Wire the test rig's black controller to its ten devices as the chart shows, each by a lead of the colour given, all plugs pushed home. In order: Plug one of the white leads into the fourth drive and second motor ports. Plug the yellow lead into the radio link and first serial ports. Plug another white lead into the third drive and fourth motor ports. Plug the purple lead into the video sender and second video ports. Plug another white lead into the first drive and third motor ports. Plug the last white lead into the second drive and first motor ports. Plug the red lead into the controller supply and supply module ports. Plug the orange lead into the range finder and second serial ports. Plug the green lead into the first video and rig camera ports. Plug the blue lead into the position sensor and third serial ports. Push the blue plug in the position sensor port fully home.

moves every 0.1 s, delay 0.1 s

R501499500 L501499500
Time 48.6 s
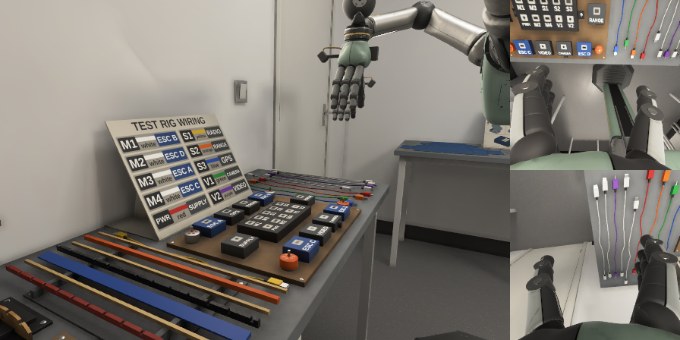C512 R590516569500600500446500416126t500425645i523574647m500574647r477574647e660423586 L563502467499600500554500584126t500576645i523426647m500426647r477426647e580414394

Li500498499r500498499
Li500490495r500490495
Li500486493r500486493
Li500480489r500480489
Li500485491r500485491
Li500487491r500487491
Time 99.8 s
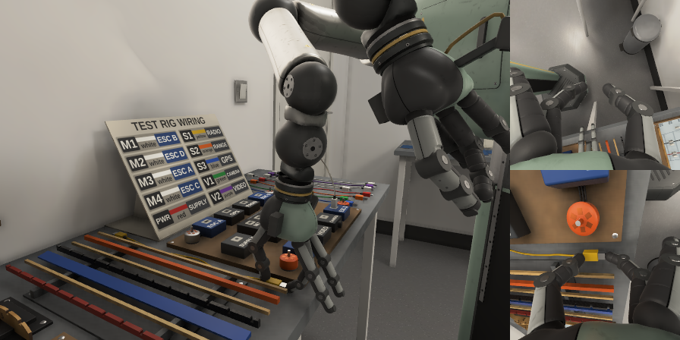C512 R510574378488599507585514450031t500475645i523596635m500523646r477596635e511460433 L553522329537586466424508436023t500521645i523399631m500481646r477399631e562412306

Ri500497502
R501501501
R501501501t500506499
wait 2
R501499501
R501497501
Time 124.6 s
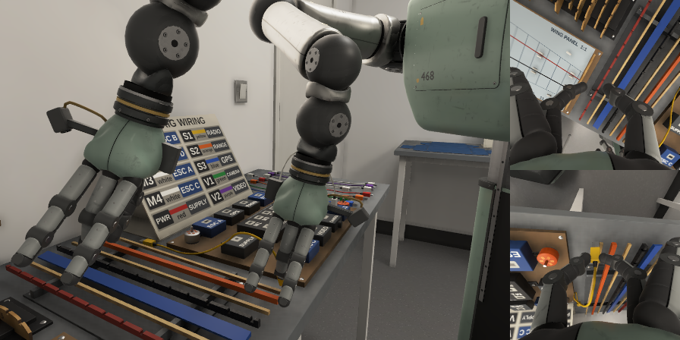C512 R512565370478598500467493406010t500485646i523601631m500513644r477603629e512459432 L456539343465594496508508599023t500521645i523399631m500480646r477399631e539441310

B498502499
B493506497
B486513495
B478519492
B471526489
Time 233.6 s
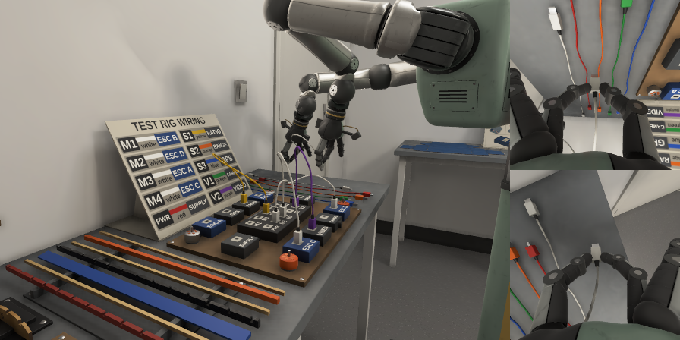C512 R540559584481593531576494564011t500487645i523602629m500516646r477603629e622480576 L555549523480596521438504422010t500515646i523398629m500487644r477397629e520445471

R543480499489526493500 L456474510502508506500
R537479500487529493500 L457474514503508506500
R528477502485532494500e501463499 L457473518504507507500
R518474503483533495500e500464496 L460473521503507507500
R508472504482534497500e497471493 L462473524503508507500e500492488
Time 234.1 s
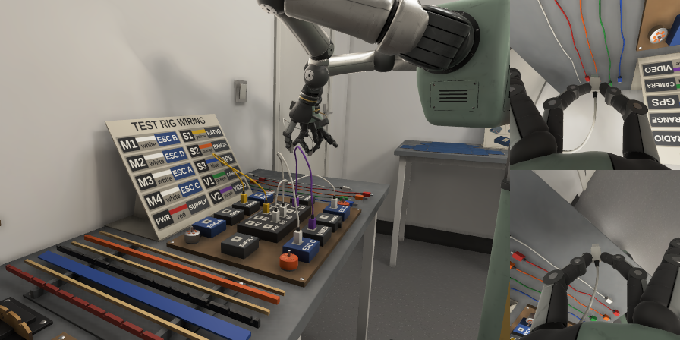C512 R560547583504600508599495513011t500487645i523602629m500516646r477603629e627459580 L528533532472591530426499432010t500515646i523398629m500487644r477397629e514439453

R499471506482535499500e496476492 L464473527504508506500e501493492
R488470507482535502500e495480491 L466474529504507506500e501495498
R479470508483535505500e495484492 L470476529504506506500e502497503
R472470508484535507500e498491496 L476479526503506505500e502498505
R467470508485534509500e500502501 L482484520503505504500e502499505
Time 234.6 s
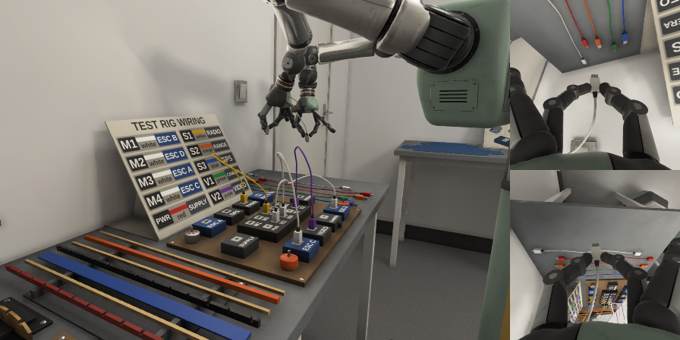C512 R551531587492596475587494451011t500487645i523602629m500516646r477603629e627449577 L510520547467586539418495443010t500515646i523398629m500487644r477397629e515436451

R464472508486532511500 L491491511
R464475507487531511500 L498496503
R468478506490527510500 L501498500
R474482504492521508500
R487490501496512505500
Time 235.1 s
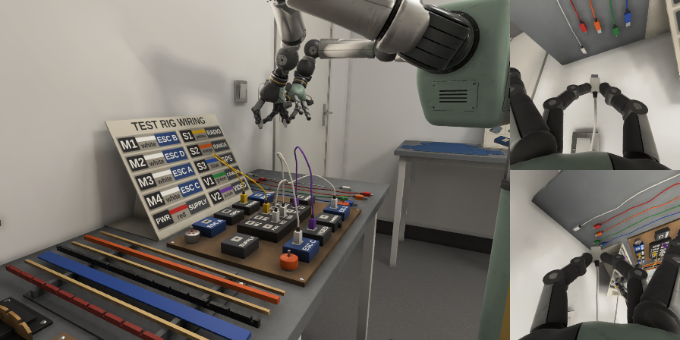C512 R533519590462586468554493416011t500487645i523602629m500516646r477603629e629453580 L507518550467585541417494444010t500515646i523398629m500487644r477397629e516435452

R496496500499504502500
hold
hold
hold
hold
R503500498
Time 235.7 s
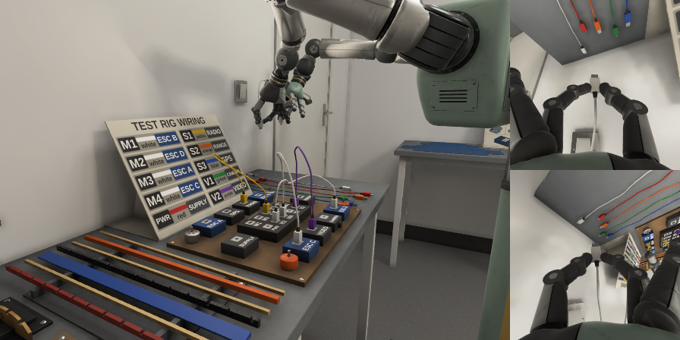C512 R530517591457585468549492413011t500487645i523602629m500516646r477603629e630454581 L507518550467585541417495444010t500515646i523398629m500487644r477397629e515435452

L502499500
R503500498
hold
hold
hold
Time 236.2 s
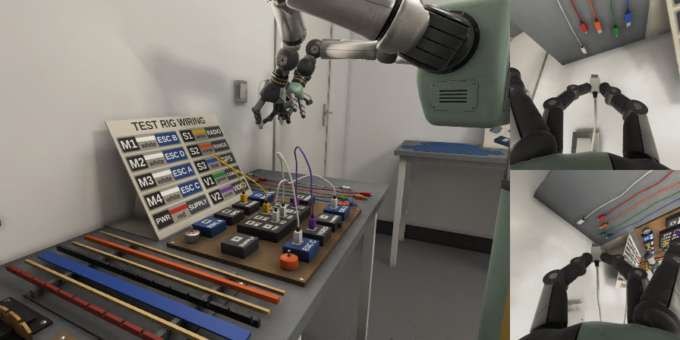C512 R531518591457585468549492413011t500487645i523602629m500516646r477603629e631455582 L507518551467585541417494444010t500515646i523398629m500487644r477397629e516435452

B499502503
B495510514
B489521530
B484530544
B479538556
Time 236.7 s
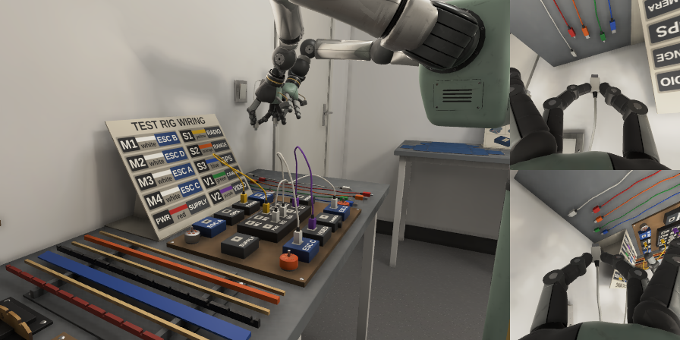C512 R521518579459584465554492416011t500487645i523602629m500516646r477603629e624455577 L501518537464585538421494439010t500515646i523398629m500487644r477397629e514435441

B476544565
B474547570
B474546570
B475544566
B477540561
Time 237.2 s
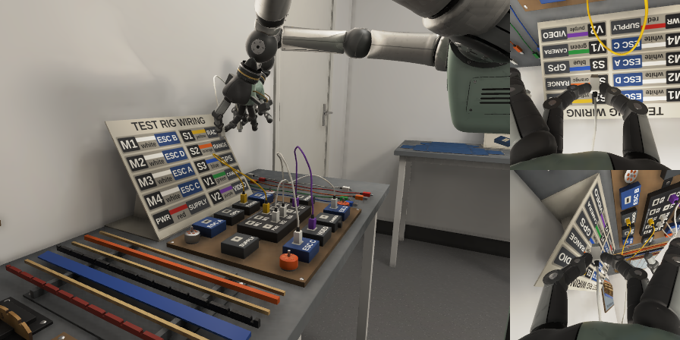C512 R486518508470585456575492434011t500487645i523602629m500516646r477603629e583455534 L477518463455585528440495420010t500515646i523398629m500487644r477397629e517435372

B481533550
B486525537
B493515522
hold
hold
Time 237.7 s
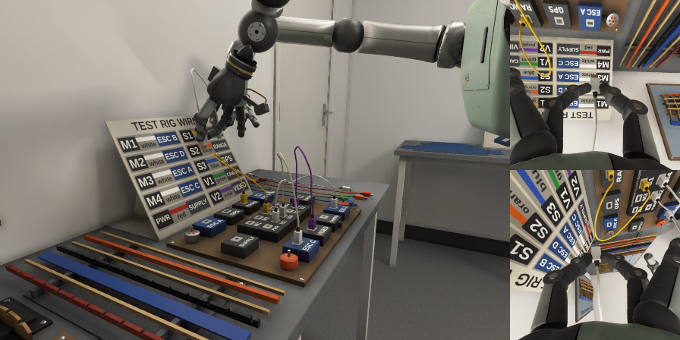C512 R477517475476585453582492443011t500487645i523602629m500516646r477603629e571455513 L474518429452585523450495413010t500515646i523398629m500487644r477397629e524435346

hold
hold
hold
hold
hold
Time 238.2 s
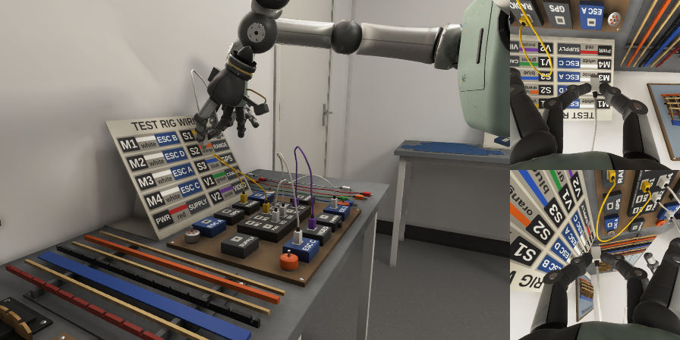C512 R477517477475585453582492443011t500487645i523602629m500516646r477603629e571455513 L474518431452585522450495413010t500515646i523398629m500487644r477397629e525435346

hold
hold
hold
hold
hold
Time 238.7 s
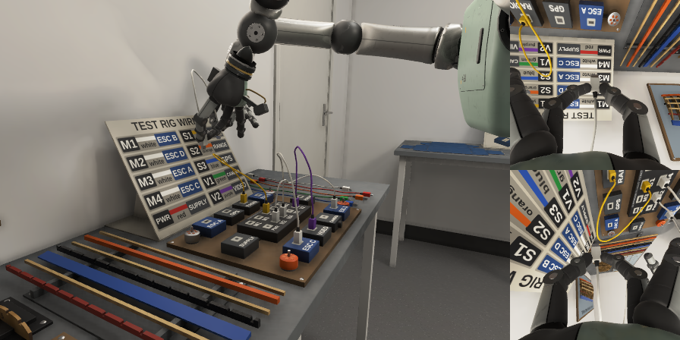C512 R477518477475585453582492443011t500487645i523602629m500516646r477603629e571455513 L474518431452585522450494413010t500515646i523398629m500487644r477397629e524435345

R503498502 L502504503
R504498506500501501500 L503511506500501500500
R505498507500502501500 L504521507
R505499507 L503528506500501500500
L502536503
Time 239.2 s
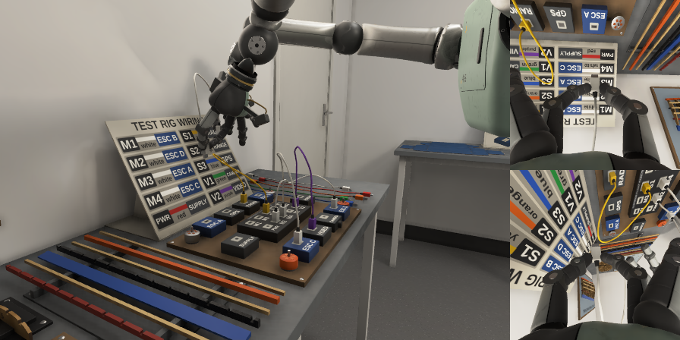C512 R478517479474584453581493442011t500487645i523602629m500516646r477603629e573455516 L475525433452585522449494414010t500515646i523398629m500487644r477397629e523438348

L502541500e492521507
R502499499 L502543499e492523509
L501542500e493523508
L501538500
L502532500
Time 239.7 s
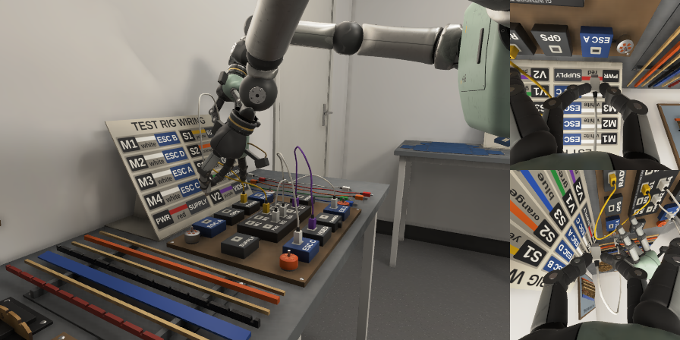C512 R478517480474584453581493442011t500487645i523602629m500516646r477603629e573455517 L475548434452585523449494414010t500515646i523398629m500487644r477397629e519449352

L502524499
L501516500
L501508500
hold
hold
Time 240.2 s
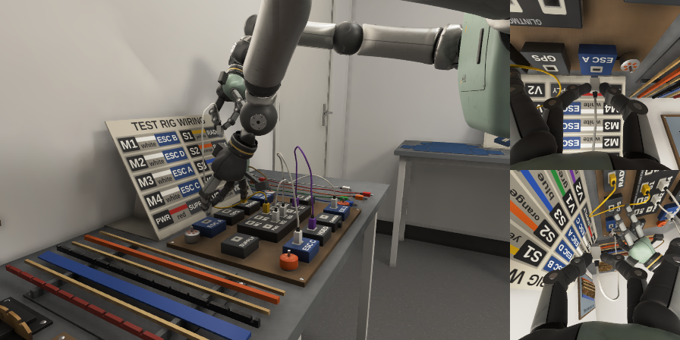C512 R478517480474584453581493442011t500487645i523602629m500516646r477603629e573455517 L475558433452585523449494414010t500515646i523398629m500487644r477397629e517457353

hold
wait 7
R501499499 L501499499
hold
hold
hold
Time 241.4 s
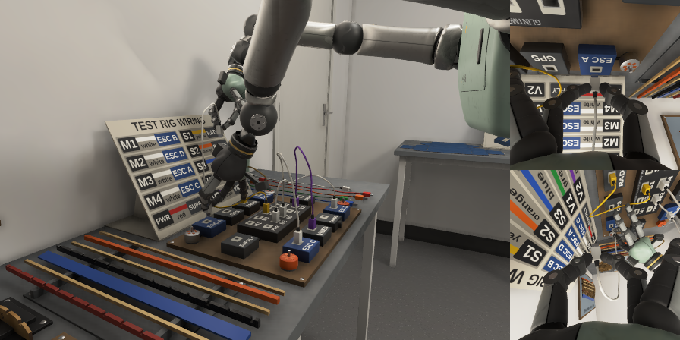C512 R478517480474584453581493442011t500487645i523602629m500516646r477603629e573455516 L475558433452585523449494414010t500515646i523398629m500487644r477397629e517457353

L500502499
L498505499501501501500
L498506499
R502499499 L499506498
L500505499
L501504500
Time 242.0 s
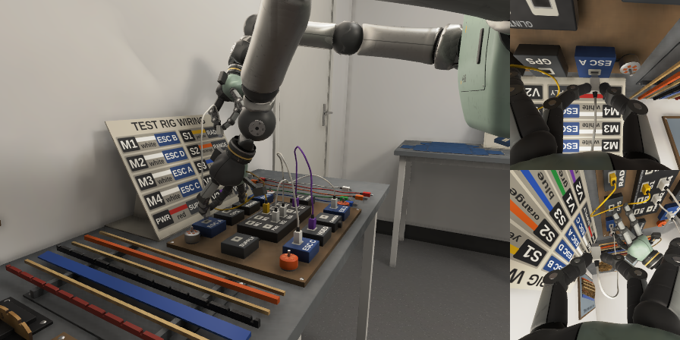C512 R478517479474584453581493442011t500487645i523602629m500516646r477603629e573455516 L474561433452584524448495415010t500515646i523398629m500487644r477397629e517459352

L501503500
L501503500
hold
L501502500
hold
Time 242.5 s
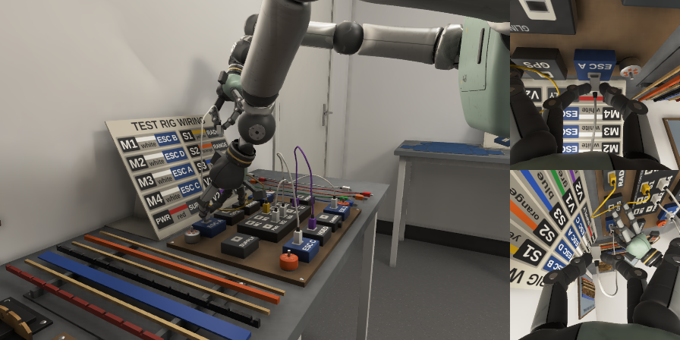C512 R478517479474584453581493442011t500487645i523602629m500516646r477603629e573455516 L473562433452584524448495415010t500515646i523398629m500487643r477397629e517460352

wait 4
Lt500488495i500502502m500509498r500502502
L501502500t500478489i500506505m500524489r500506505
Lt500469482m500536478
Li500506505r500506505
L500503499t500471483i500506505r500506505
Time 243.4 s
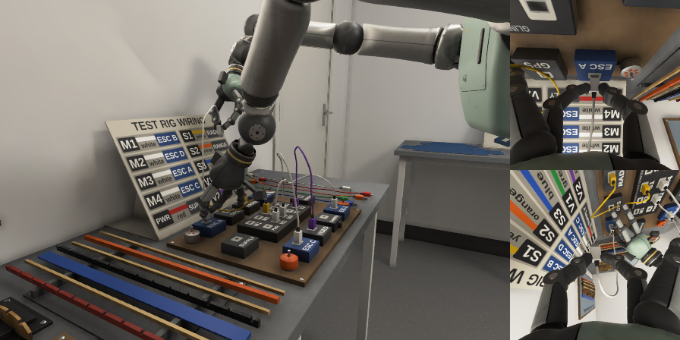C512 R478517479474584453581493442011t500487645i523602629m500516646r477603629e573455516 L474562433452584524448495415009t500513645i523402633m500486644r477402633e517460353

L500505499500500499500i500506505r500506505
L501507499i500507505r500506505e499503505
L500508500501500499500
L500509500
L500511499i500504502
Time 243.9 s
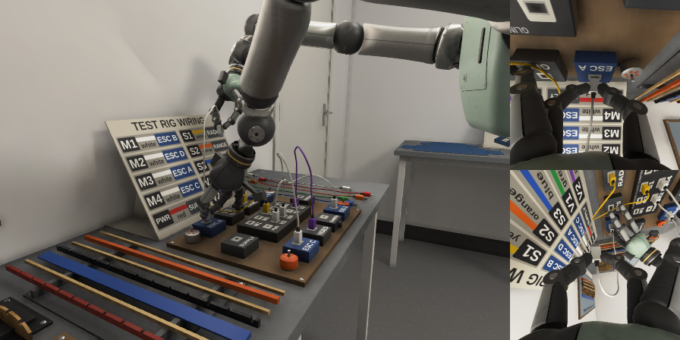C512 R478517479474584453581493442011t500487645i523602629m500516646r477603629e573455516 L473563433452584525448496415009t500512644i523410639m500486644r477411640e517460353

L499510500500500499500
L500508500i500506503r500499499
Li500507504
hold
Li500507504
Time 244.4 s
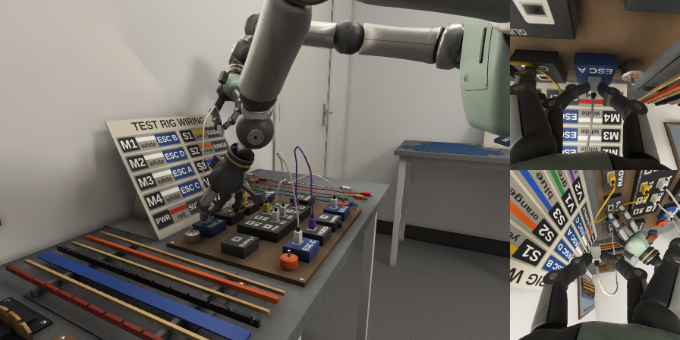C512 R479517479474584453581493442011t500487645i523602629m500516646r477603629e573455516 L473564433453584526448497414009t500512644i523412640m500486644r477414642e517461352

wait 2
L500506500t500475486i500504502m500534481r500494496
L500504500t500488494i500496497m500520492r500493495
L500503500t500503500i500487491m500501501r500487491
L500501500t500509501i500485489m500494503
L500500500t500509501i500488491m500493503
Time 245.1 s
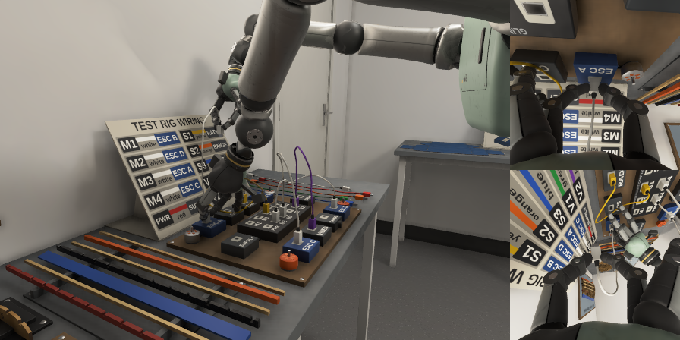C512 R478517479474584453581493442011t500487645i523602629m500516646r477603629e573455516 L473564433454585526448498415011t500514644i523409638m500486644r477412641e517461352

L501497500t500508501m500494502
L503491499t500503500m500498500r500496496
L504486499r500496496
L504478498
L504469498r500498498e503483495
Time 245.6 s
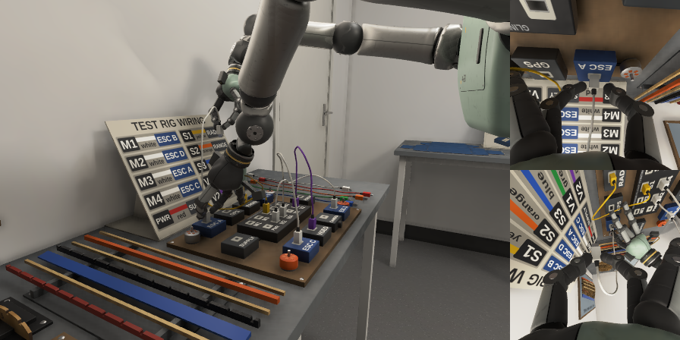C512 R478517480474584453581493442011t500487645i523602629m500516646r477603629e573455517 L473562433453585525448497415025t500522645i523397629m500479647r477403634e517459351

L504461498r500497498e505476494
R502499500500501500500 L504456499e506475494
R505497499500503500500 L506452498e507475493
R508494498500506500500 L509453495r500496497e508476492
R514489497501511500500 L515457492r500496496e510476488
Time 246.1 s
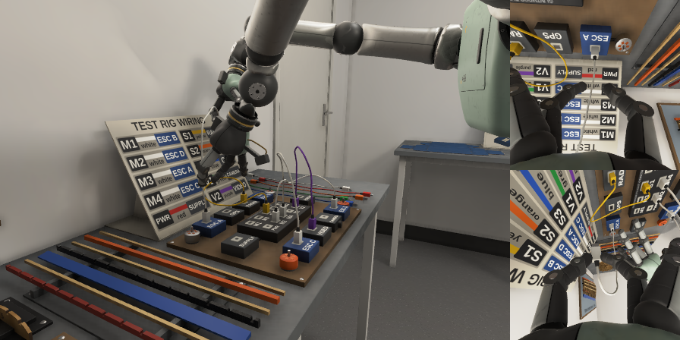C512 R479517479473585454580493440011t500487645i523602629m500516646r477603629e574455518 L475541432453585526448497415025t500522645i523397629m500480647r477403634e520447346

R520483494501517500500 L521464488499500498500r500496496
R525479490500523501500 L524477484497500495500
R527479487500526501500 L523491482495499491500
R526483483501528500500 L519505480493499485500r500499499
R524488479501529500500e502491500 L515514479492499481500
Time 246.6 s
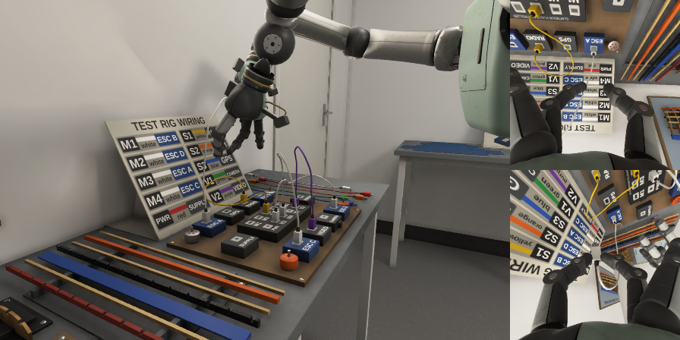C512 R490507475457585469550494414011t500487645i523602629m500516646r477603629e585456531 L487526423462590521448498414025t500522645i523397629m500480647r477398629e525437339

R521494475501529500500e495479489 L513516474491498478500
R520500471501529500500e489467477 L515512470490498478500
R519506466501529499500e483460463 L519504466490499478500
R517511463500529499500e478459449 L522496462491499480500
R514518460500529499500e475464435 L523489460492498482500e506490495
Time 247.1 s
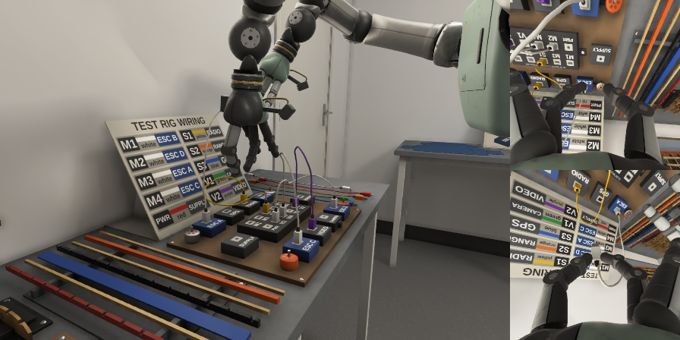C512 R499506462447585495503496400011t500487645i523602629m500516646r477603629e581442522 L495532409496600505450503413025t500522645i523397629m500480647r477398629e525438339

R511524459501528500500e475471424 L524485459493498483500e509484494
R508530465501524500500e478488429 L523482461494498485500e511481494
R507536471500519500500e479508443 L522480464494498487500e511481495
R505543482500513500500 L519482471495499489500e510483498
R503547491500507500500 L516486478496499491500e509483502
